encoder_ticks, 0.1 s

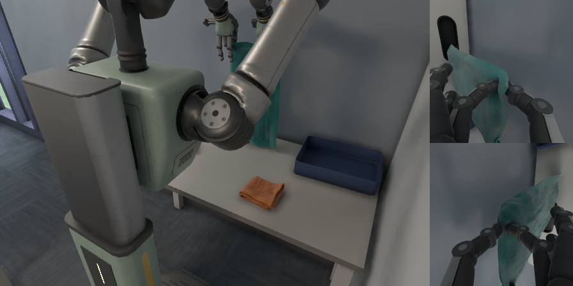R joints 138 18 -115 85 -68 11 -23, 688 -98 469, 62 1 -79, -79 0 -62, 2, tips 0 -7 146, 23 78 145, 0 13 147, -23 77 145. L joints 138 15 -115 84 -68 11 -21, 687 74 463, 62 -1 -79, 79 -1 62, 1, tips 0 8 145, 23 -77 145, 0 -10 147, -23 -78 145. Torso joints 678. Base. Camera -407 -509 726, 72 45 -52, 52 -85 -1
3620,2251,738,3015,1269,2178,1790,2,0,-7,146,23,78,145,0,13,147,-23,77,145,3615,2217,738,3006,1276,2177,1813,1,0,8,145,23,-77,145,0,-10,147,-23,-78,145,678,0,0,2048

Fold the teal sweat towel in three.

3618,2249,737,3014,1269,2177,1790,0,0,9,137,23,78,145,0,-13,134,-23,78,145,3613,2218,737,3008,1276,2175,1814,0,0,-8,137,23,-77,145,0,17,133,-23,-78,145,678,0,0,2048
